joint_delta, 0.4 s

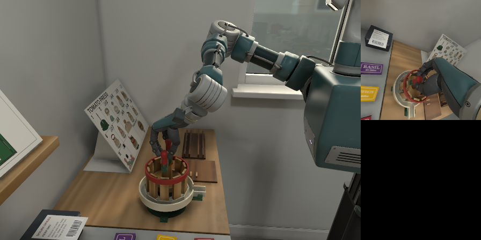R joints 110 8 -105 108 70 -89 117, 483 103 229, 3 0 -100, 97 -26 3, 17, tips 15 32 124, 24 63 125, 6 63 125, -10 43 55, -22 42 51. Torso joints 698. Base. Camera 292 682 609, 23 -88 -42, -97 -26 2

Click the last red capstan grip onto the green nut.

R487495489503482503513485t501511496i499495499m500494498r500500500l500500500 B500500500
